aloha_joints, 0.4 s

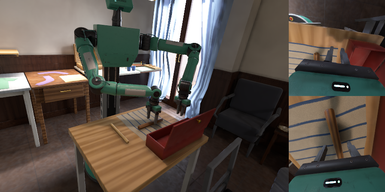R joints 50 -5 -78 71 -132 89 -31, 512 150 48, 0 0 -100, 98 21 0, 68. L joints 89 52 -124 97 -97 56 -29, 555 351 92, 1 0 -100, 97 24 1, 24. Torso joints 821. Base. Camera 1326 -336 605, -83 42 -38, 41 91 9
[1.548, 0.913, -2.160, 1.697, -1.689, 0.969, -0.499, 0.22, 0.873, -0.081, -1.369, 1.235, -2.310, 1.551, -0.537, 0.62, 0.821, 0.000, 0.000, 0.000]

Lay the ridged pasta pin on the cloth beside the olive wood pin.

[1.548, 0.914, -2.160, 1.697, -1.689, 0.969, -0.500, 0.22, 0.867, 0.026, -1.292, 1.390, -2.312, 1.642, -0.272, 0.62, 0.821, 0.000, 0.000, 0.000]
